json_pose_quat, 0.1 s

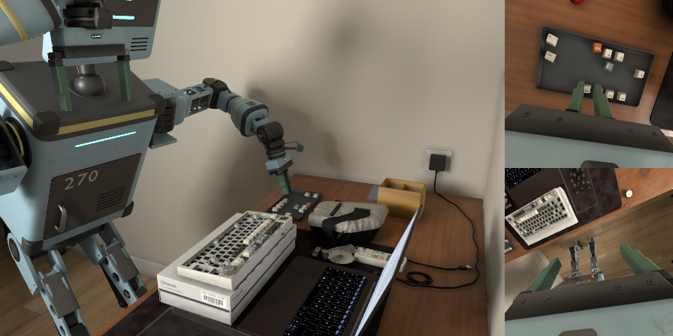R 400 -149 1216, 1 0 -100, 0 -100 0, 110. L 346 559 801, 30 6 -95, 17 -99 -1, 18. Base. Camera 1073 -561 1319, -59 75 -31, 79 61 -2
{"right": {"position": [0.400, -0.149, 1.216], "rotation": [0.001, -1.000, 0.000, -0.004], "gripper": 0.110}, "left": {"position": [0.346, 0.559, 0.801], "rotation": [0.017, -0.985, -0.085, -0.151], "gripper": 0.018}, "base": [0.000, 0.000, 0.000]}

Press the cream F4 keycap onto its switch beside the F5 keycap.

{"left": {"position": [0.345, 0.561, 0.792], "rotation": [0.017, -0.983, -0.101, -0.154]}}
